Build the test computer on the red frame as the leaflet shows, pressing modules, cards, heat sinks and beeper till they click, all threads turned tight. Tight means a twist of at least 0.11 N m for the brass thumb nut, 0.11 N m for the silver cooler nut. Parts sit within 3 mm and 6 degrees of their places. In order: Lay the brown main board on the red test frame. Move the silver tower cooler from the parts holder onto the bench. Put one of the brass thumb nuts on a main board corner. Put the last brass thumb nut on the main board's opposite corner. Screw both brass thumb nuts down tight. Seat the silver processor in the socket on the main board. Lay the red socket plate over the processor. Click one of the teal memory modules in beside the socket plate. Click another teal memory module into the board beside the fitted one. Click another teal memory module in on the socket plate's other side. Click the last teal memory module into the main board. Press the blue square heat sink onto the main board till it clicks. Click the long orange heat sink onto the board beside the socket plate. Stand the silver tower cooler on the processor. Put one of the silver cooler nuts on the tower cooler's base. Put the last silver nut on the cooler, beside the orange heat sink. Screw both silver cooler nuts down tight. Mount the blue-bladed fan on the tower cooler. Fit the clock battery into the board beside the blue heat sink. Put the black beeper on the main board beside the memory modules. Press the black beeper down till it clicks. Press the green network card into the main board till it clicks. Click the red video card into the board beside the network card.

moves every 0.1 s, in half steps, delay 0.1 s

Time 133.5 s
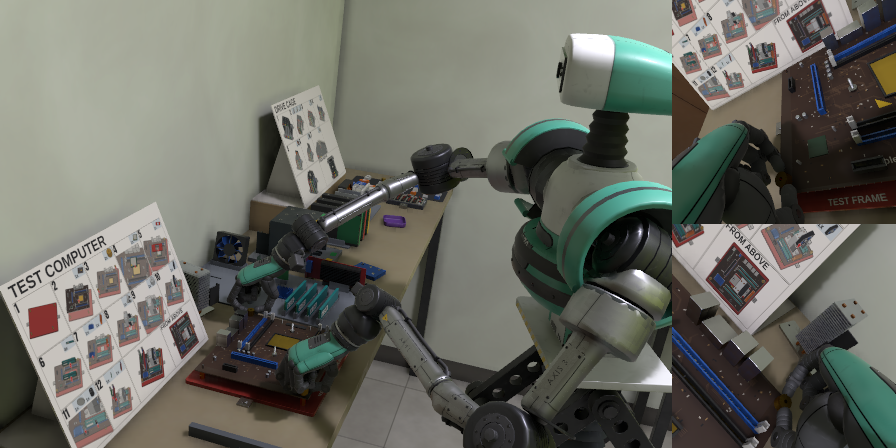C521 R473683582498600500400498501002t515535606i519560608m507545563r490543556l478541551e566605624 L504683512497600499600503506007t519469607i518437608m506457571r490460562l479461558e571645439

Lt499495500i501506500m500500503r500500504l500500502
Li501505500
Lt500497500i501505500
Lt500494496i501506496m500500499r500499500l501500499
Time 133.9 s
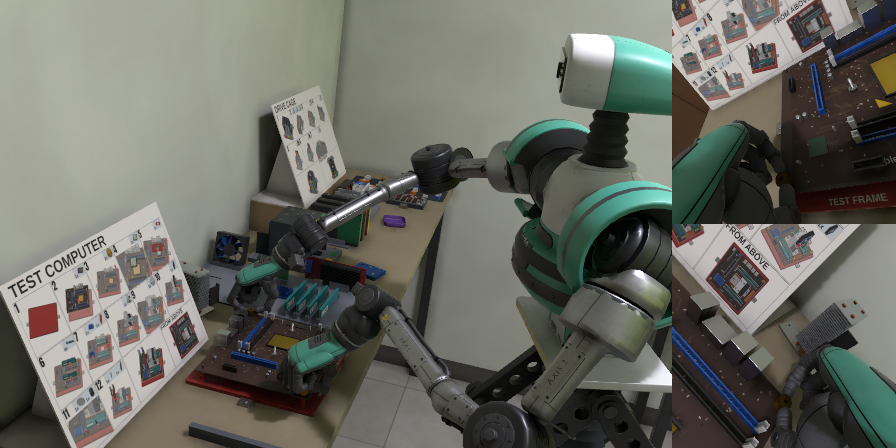C521 R473683582498600500400498501002t515535606i519560608m507545563r490543556l478541551e566605624 L504683512497600499600503506003t518466607i518440608m506457574r490460565l479461559e571645439

Lt501486491i502514491m500500497r500500498l501500497
Lt503479486i504519486r500500497
L500500500500514500500m500500497r500500497l501500497
L499500498500544500500t503480488m500500497r500500497
L499500498502568499500t501484491i503516490m500500497r500500497l501500498e492468438
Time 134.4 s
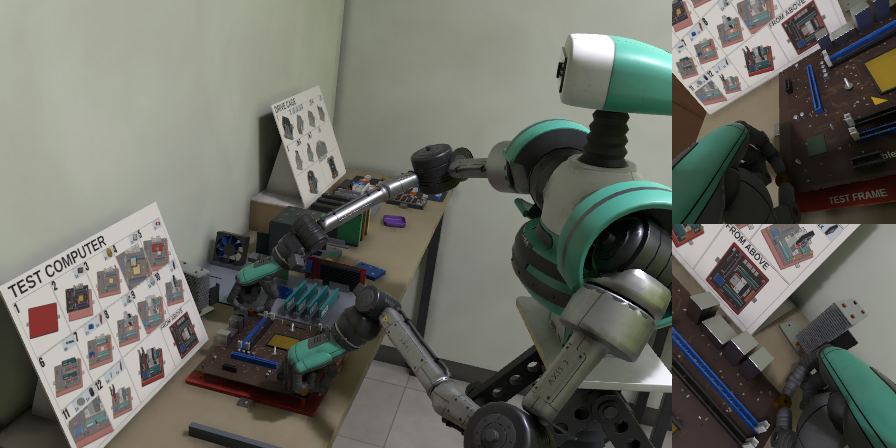C521 R473683582498600500400498501002t515535606i519560608m507545563r490543556l478541551e566605624 L504683512497600499600503491002t520466606i518440608m506457570r490460562l479461556e571643435

Rt510521486i504481488 L498500501502578499500t500486492i503514491m500500497r500500497l500500498
L499500503500574500500t498484491i503516490m500500497r500500497l500500498
L498500501501562502500t499482489i502518488m500500497l500500498
L497500499503544501500t499480487i502520486m500500497r499499498l500499498
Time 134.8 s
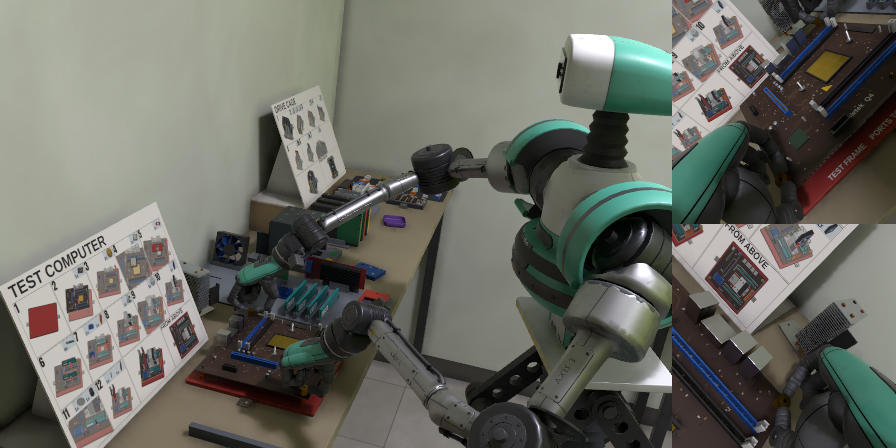C521 R473683582498600500400498502002t517535606i518560608m507545563r490543556l478541551e566605624 L504683512497600500582502442002t521466606i518440608m506457566r491460558l479461553e568636425

Lt499479486i504521485
L499500498500506500500t498479487m500499498
L499500498r500499499l500499499
hold
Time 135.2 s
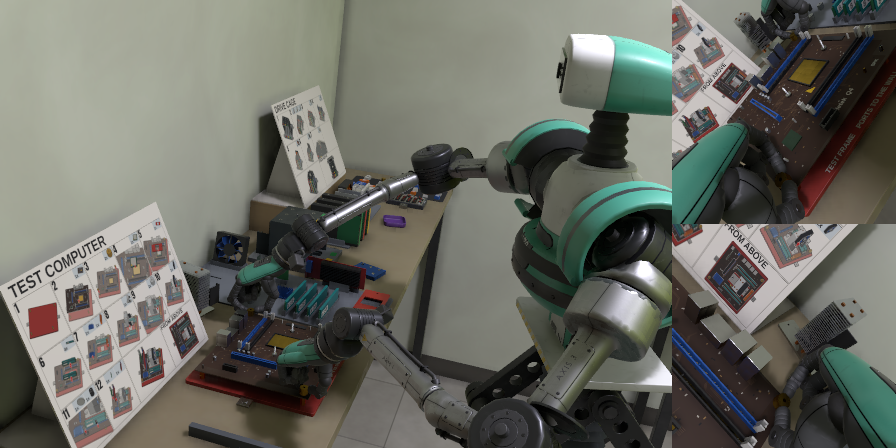C521 R473683582498600500400498502002t518535606i518560608m507545563r490543556l478541551e566605624 L503683512498600501576502435002t522465606i518440609m506456563r490459557l479459551e567634423

L499500498500498500500t498488494i502513493
L499500498500496500500t500499499i500502499r500501501l500501501
L499500498500478500500t500501500i500499500m500501501
L501502497500448500500t500502500i500498500
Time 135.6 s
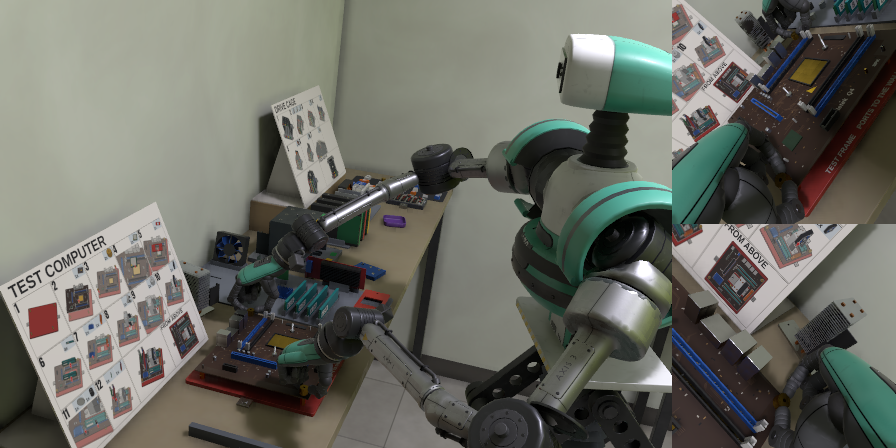C521 R473683582498600500400498502002t518535606i518560608m507545563r490543556l478541551e566605624 L503683512498600500580502440003t523466607i518440609m506456563r490460557l478460552e568635424

L502502499500426500500t500502500i500497500e514536541
L502500499500418500500
L502498499501426502500t500501500
L502500499498446501500
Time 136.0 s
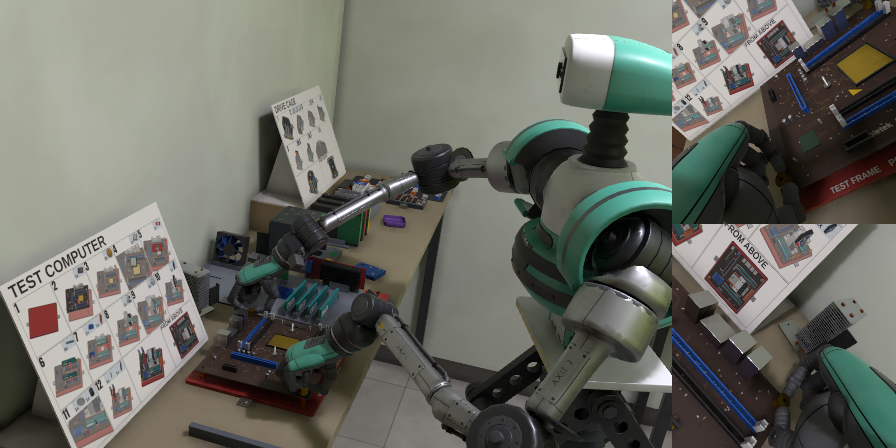C521 R473683582498600500400498502002t518535606i518560608m507545563r490543556l478541551e566605624 L503683512497600500600503491006t522468606i518437609m506457564r490460558l478460552e570643435

L502500499498468501500t498500500m500500504r500500503l501500502
Lt497500500m500500506
Lt497500500i500500499m500500506r500501503l501501505
Lt497500500m500500506r500499504
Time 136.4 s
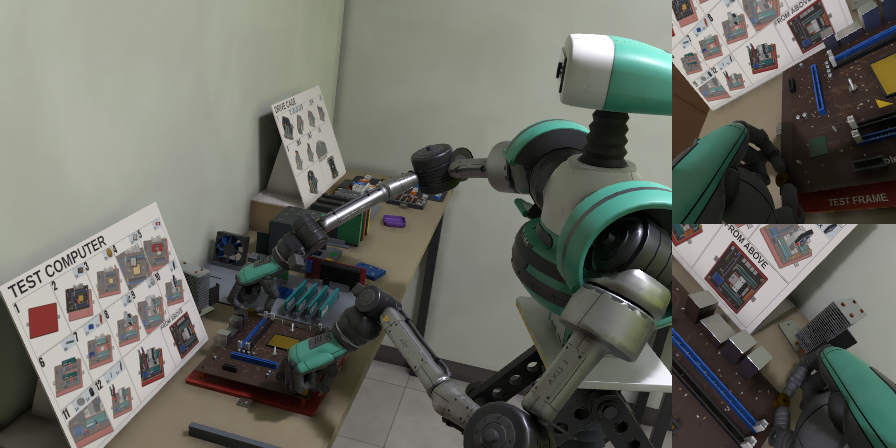C521 R473683582498600500400498502002t518535606i518560608m507545563r490543556l478541551e566605624 L504683512497600499600503505006t520468606i518437608m506457570r490460561l479461555e571645439

Rt506521486 L500500500r500500504l500500504
Lt498495500i500505500r500499504l500500503
Lm500499501
Lt500501500
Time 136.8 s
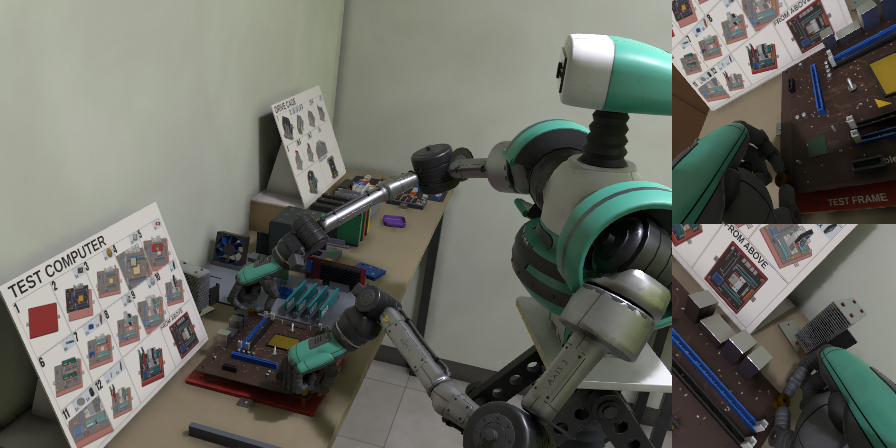C521 R473683582498600500400498502002t517535606i518560608m507545563r490543556l478541551e566605624 L504683512497600499600504505004t518467606i518440608m507456574r490459566l479461560e571645439

Lt501495496i501506496l500500499
Lt502486491i503513491m500500497r500500497l500500497
Lt503478487i505519487l501500497
L502498499500514500500i504519488m500500497r500500497
L500500500501544497500t502482490i504517490m500500497r500500497l501499497
L500500500501568497500t501486493i503513492m500500497e491468441
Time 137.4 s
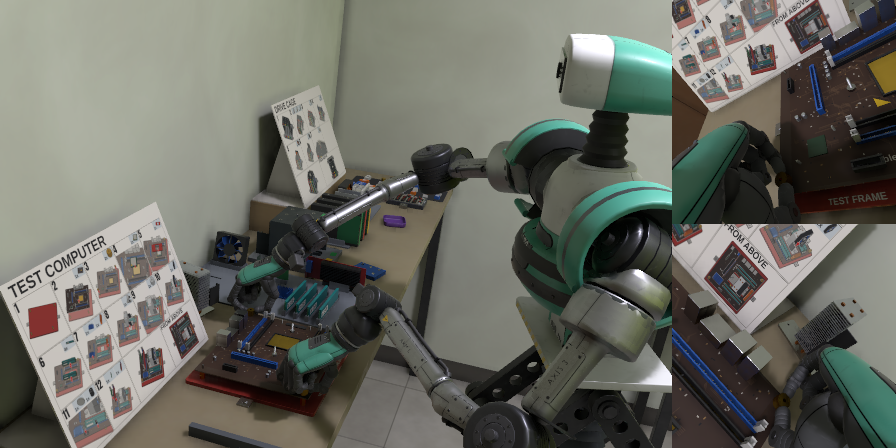C521 R473683582498600500400498502002t517535606i518560608m507545563r490543556l478541551e566605624 L504683512497600499600503491003t519466606i518440608m507456570r490459562l479461556e570643435

L498500501502576499500t499489495i502511494m500500497r500500497l500500498
L498500501502572499500m500500497r500500497l500500498
L498500501501562502500t498487493i502513492m500500497l500500498
L499500498501544502500t498485491i503515490m500500497r500499497l500499498
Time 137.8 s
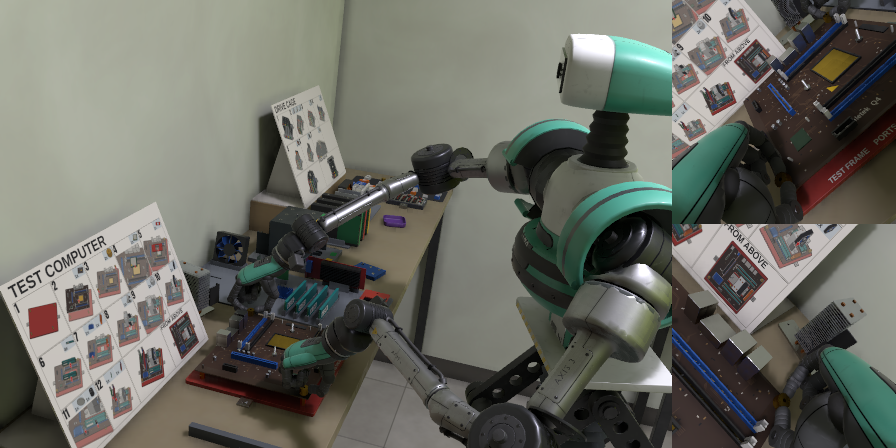C521 R473683582498600500400498502002t517535606i518560608m507545563r490543556l478541551e566605624 L504683512498600500582502442003t521466607i518440608m507456566r491460559l479460553e568636425

L498500497t499483490i504517489m500500497
L498500497502504499500t499481488i503518488m500499498l500499499
Lt498479486i502520486r499499499l500499499
L497500495500500500500i504520486
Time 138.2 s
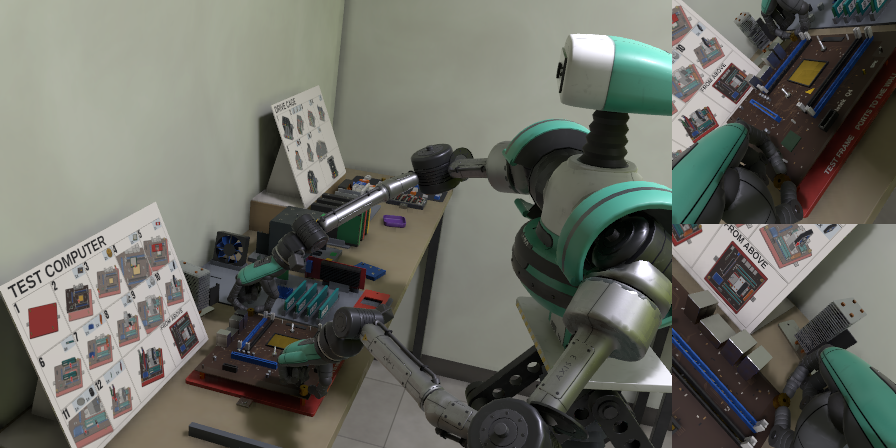C521 R473683582498600500400498502002t518535606i518560608m507545563r490543556l478541551e566605624 L504683513498600501576502435003t520465607i518440608m507455563r490458557l479459551e567634424

Lr499499499
L497500495500498500500t499488493i502512493
L497500495500496500500t500499499i500501499r501500500
L497502495500478500500t499501500i499499500
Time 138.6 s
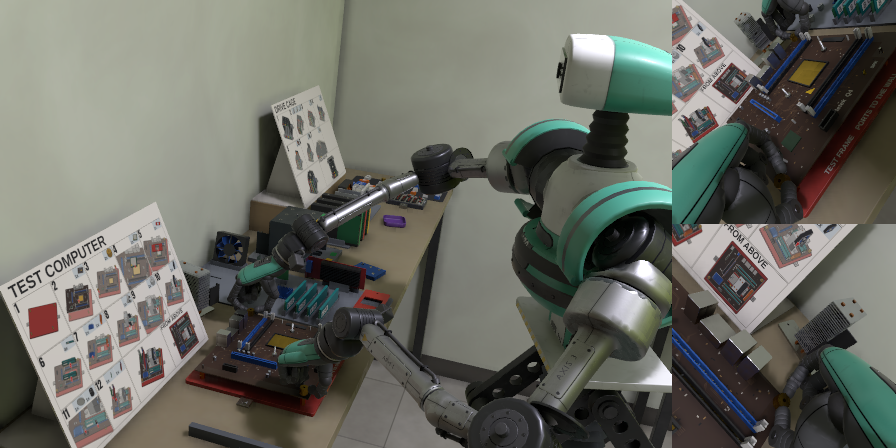C521 R473683582498600500400498502002t518535606i518560608m507545563r490543556l478541551e566605624 L504683512498600501578502437003t522466607i519440608m507455563r490458556l478459551e567634424

L498502497499448498500t499502500i499498500
L499502496497424499500t499502500i499498500
L501500497498416501500e509538556
L502498499499426503500t500501500i500499500
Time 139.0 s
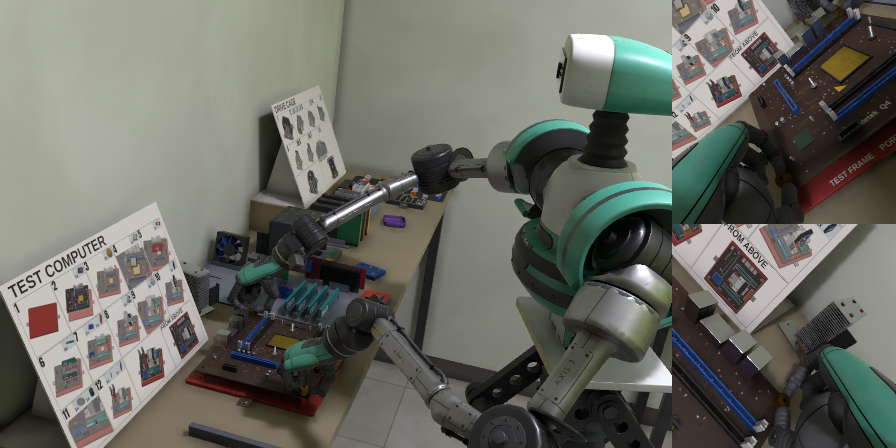C521 R473683582498600500400498502002t518535606i518560608m507545563r490543556l478541551e566605624 L503683512498600500599502486006t520468607i518438608m507455563r491458556l478459551e570641432

L501498502498446501500
L503500501500468500500
L502500499500486500500t499500500m500501502r499501502l500501501
Lt498500500m500501506r499501504l501503503
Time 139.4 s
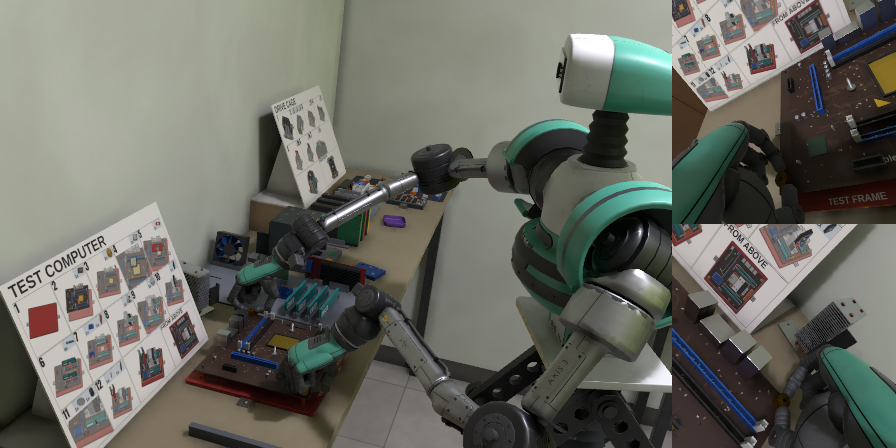C521 R473683582498600500400498502002t518535606i518560608m507545563r490543556l478541551e566605624 L504683512497600500600503506007t520469607i518437608m507455563r491458557l478459551e571645438

Li499500500m500501507l500502505
Lm500500506r500501506
Lt498495500i500506500m500500506r500501506l500500506
hold
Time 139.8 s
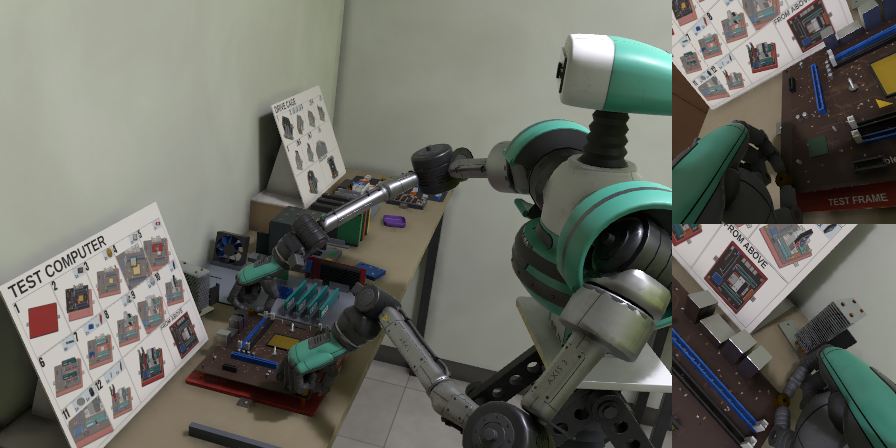C521 R473683582498600500400498502002t518535606i518560608m507545563r490543556l478541551e566605624 L504683512497600499600503506004t518467607i518439609m507457573r490460565l478461558e570645439

Lt499497499i500501499
Lt501494496i502507495m500500499r500499500l501500500
Lt502485491i503515490m500500497r500500497l501500497
Lt503479486i505521486
L500500500500514500500t502480487m500500497r500500497
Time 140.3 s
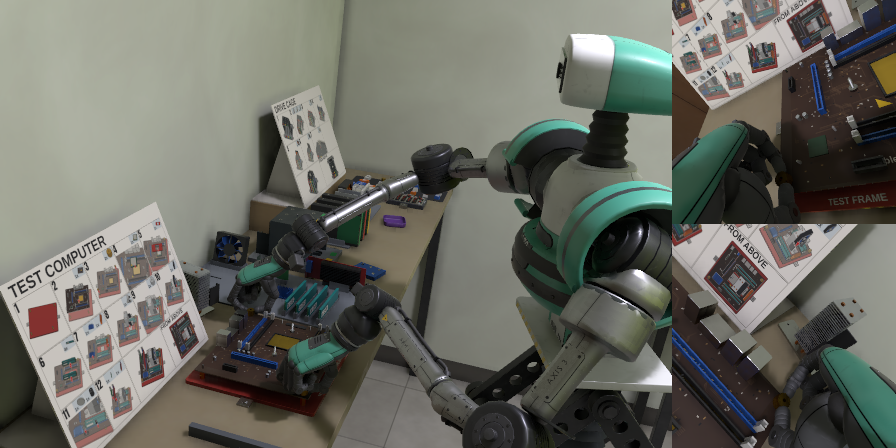C521 R473683582498600500400498502002t518535606i518560608m507545563r490543556l478541551e566605624 L504683512497600499600503506002t519466606i522440608m507457572r490460564l479461558e570645439

L498500501500546500500t502479487m500500497r500500497l501500497
L498500497500570500500m500500497
L498500497500578500500m500500497r500500497e489458437
L497500499500572500500m500500497r500499497l500500498
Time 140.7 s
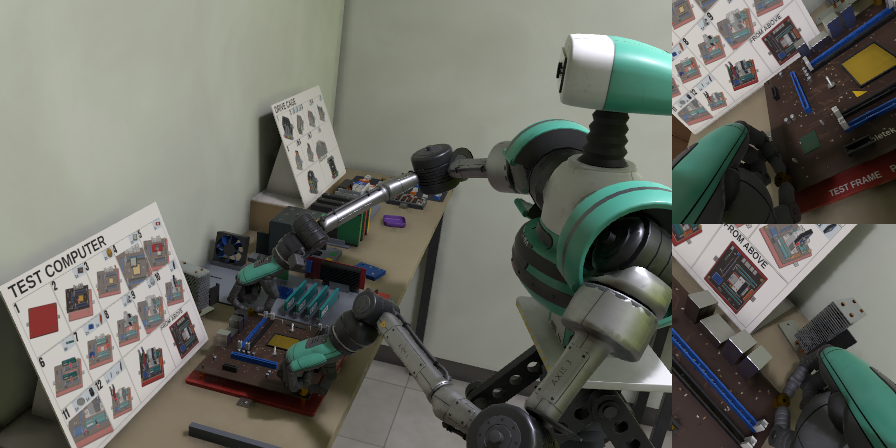C521 R473683582498600500400498502002t518535606i518560608m507545563r490543556l478541551e566605624 L504683512497600500595502470002t520466606i518440608m507457568r490460560l479461555e569639429

L497500499502562499500
L498500501503544501500m500500497r500499498l500499498
Rt505521487 L500500500503522501500
hold
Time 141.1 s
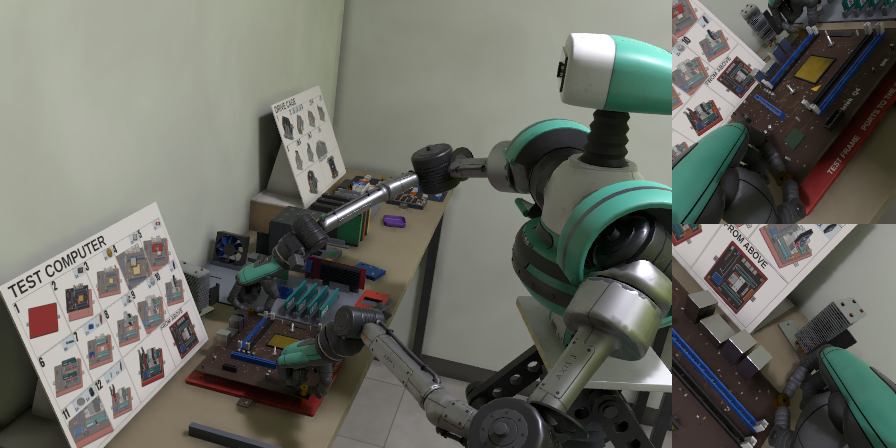C521 R473683582498600500400498502002t518535606i518560608m507545563r490543556l478541551e566605624 L503683512498600501577502436002t523465606i518440608m507456565r490459558l479460552e567634423

L500500500500502500500i505521485m500499499r499499499l500499499
hold
hold
L500500500500498500500t497488494i502513493
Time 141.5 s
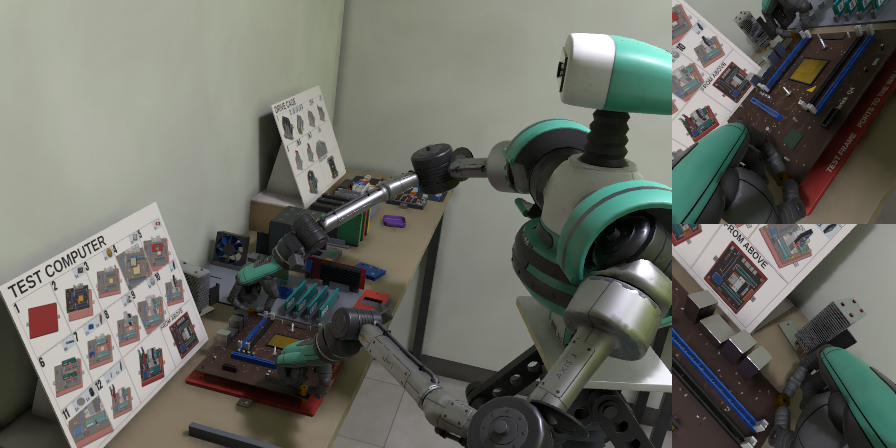C521 R473683582498600500400498502002t518535606i518560608m507545563r490543556l478541551e566605624 L503683512498600501576502435002t524465607i518440608m507456563r490458557l478459551e567634423

L500500500500488500500t499499499i500501499
L500502500500460500500t500501500i500499500m500501500
L502502499500434500500t501502500i500498500
L502500499500420500500t501502500i500498500
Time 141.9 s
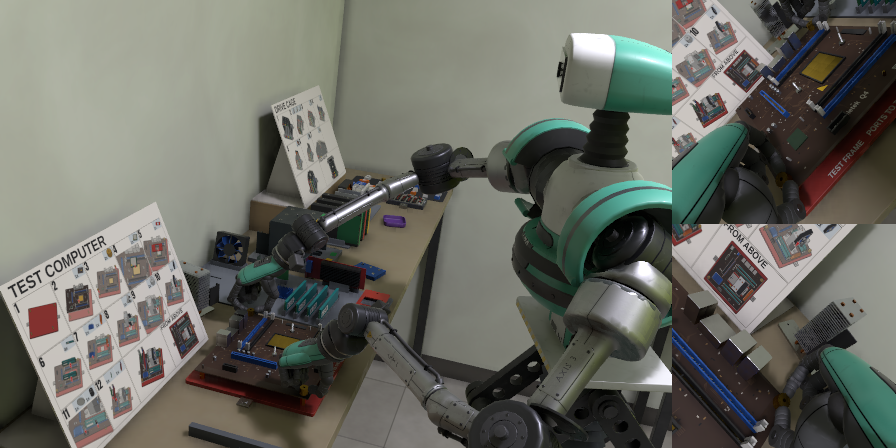C521 R473683582498600500400498502002t518535606i518560608m507545563r490543556l478541551e566605624 L504683512498600500594502465004t524467607i518438609m507456563r490458557l478459551e569638427

L501500497498420501500
L502500499498438501500t500501500i500498500m500500501r500501501l500501501e501526550
L502500499498460501500t497501500i500499500m500500505r501502503
L499500498498480501500t495501500m500500506r500501506l500501505
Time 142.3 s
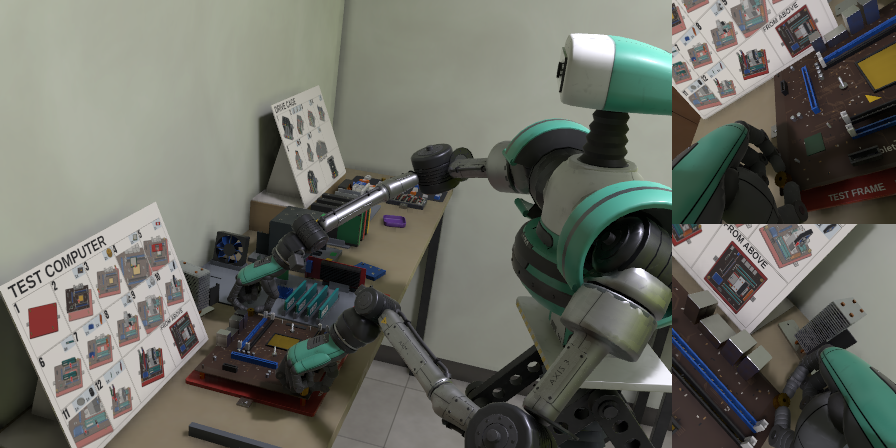C521 R473683582498600500400498502002t518535606i518560608m507545563r490543556l478541551e566605624 L504683512497600499600503502007t523468607i518437609m507457565r490460558l478460552e570644438

Lt495500500i500501499m500500506r500500504
L501500497500498500500m499500506r500501503
Lt498500500r500500502l501500502
Lm500500502r500500502
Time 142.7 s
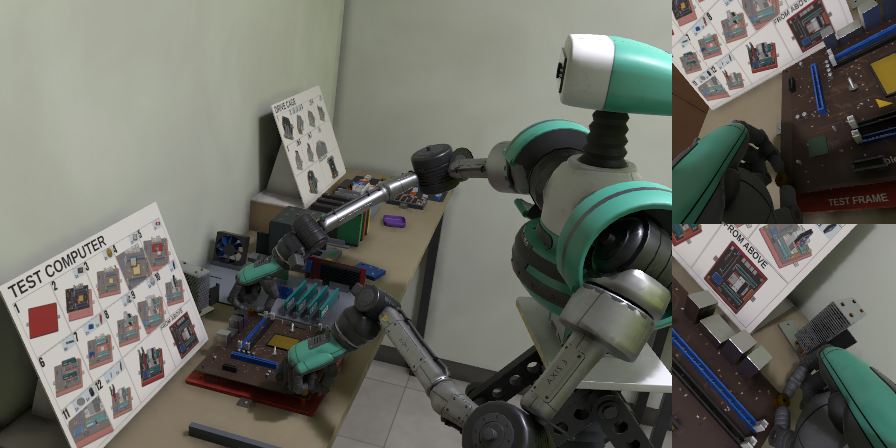C521 R473683582498600500400498502002t518535606i518560608m507545563r490543556l478541551e566605624 L504683512497600499600503506006t518468607i518437608m506457573r490460563l479461557e570644439

Lm500500501r500500502l500500502
Lr500500502l500500502
Lt500495500i501505500
Lr500499501
Lt500499500i500502500
Lt501493496i501507496m500499499r500500499l500500499
L500500500t502485491i503514491m500500497r500500497l500500497
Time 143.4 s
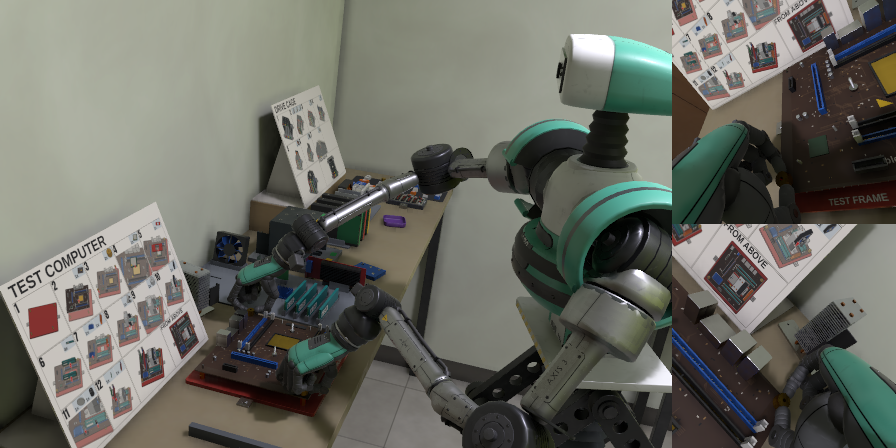C521 R473683582498600500400498502002t518535606i518560608m507545563r490543556l478541551e566605624 L504683512497600499600503506003t518467607i518440608m506457573r490460565l478461559e570644439

Lt503479486i504519486m500500497l501500497
L498498501500518500500t502480487i501519487m500500497r500500497
L497498499500550500500t502479487i498519487m500500497r500500497l501499498
L498498497500570500500m500500497l500499498
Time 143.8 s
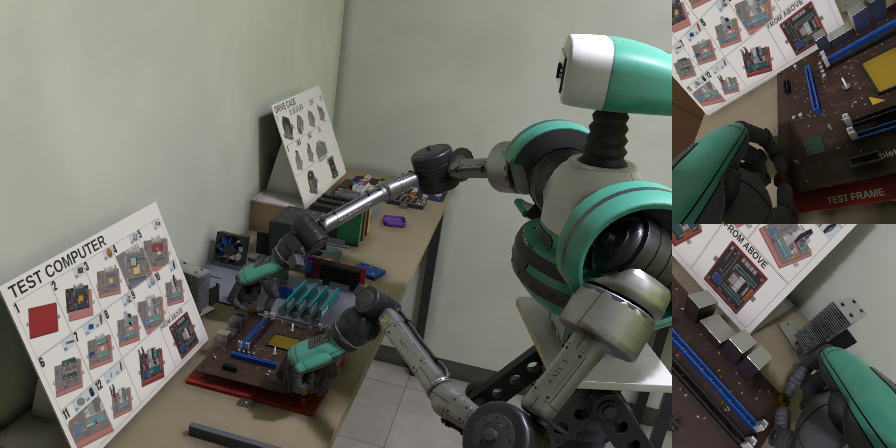C521 R473683582498600500400498502002t518535606i518560608m507545563r490543556l478541551e566605624 L504683512497600499599503489002t517466606i520440608m506456569r490460562l479460556e570643435

L497498495500578500500i503520486m500500497r500500497l500500498
L496498498502572499500m500500497l500500498e482456449
Rt504520487i504481487 L496498498502560499500t501479486m500500497r500499497l500499498
L497498499503542501500
